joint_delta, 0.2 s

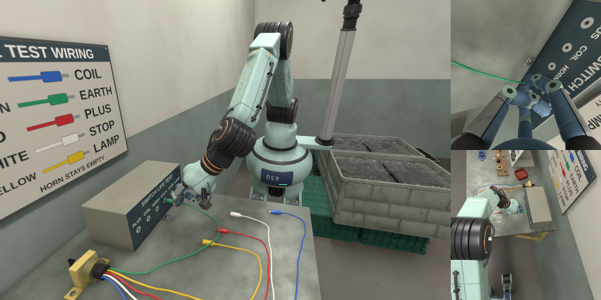R joints 10 30 92 -49 50 114, 506 -250 848, 0 -62 -79, -1 -79 62, 13, tips 0 28 101, 4 2 145, -10 2 146. Torso joints 156. Base. Camera 959 5 1204, -89 -24 -38, -26 97 -2

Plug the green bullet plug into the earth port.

R499499502500500501499t500500502i486498491m506500498 B500500500
